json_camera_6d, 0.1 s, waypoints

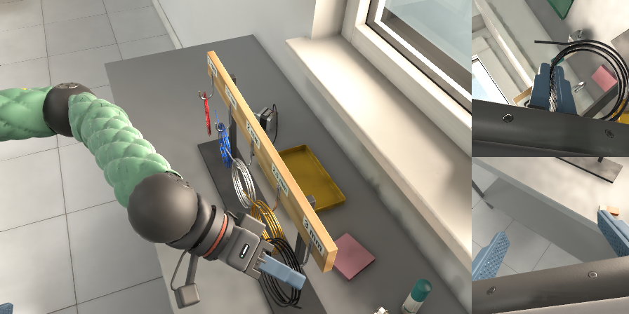R -253 217 536, 47 -3 88, 87 21 -45, 110. L 79 169 599, 82 50 27, -33 4 94, 5. Base. Camera 755, 0 -70 -72
{"right": {"position": [-0.253, 0.217, 0.536], "rotation": [0.175, -0.977, -0.123, 0.866, 0.212, -0.454], "gripper": 0.110}, "left": {"position": [0.079, 0.169, 0.599], "rotation": [-0.465, 0.863, -0.199, -0.333, 0.038, 0.942], "gripper": 0.005}, "base": [0.000, 0.000, 0.000]}

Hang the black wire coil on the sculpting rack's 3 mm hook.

{"right": {"position": [-0.253, 0.217, 0.535], "rotation": [0.174, -0.977, -0.122, 0.865, 0.211, -0.454], "gripper": 0.110}, "left": {"position": [0.100, 0.182, 0.625], "rotation": [-0.464, 0.863, -0.198, -0.331, 0.039, 0.943], "gripper": 0.003}, "base": [-0.001, 0.000, 0.000]}
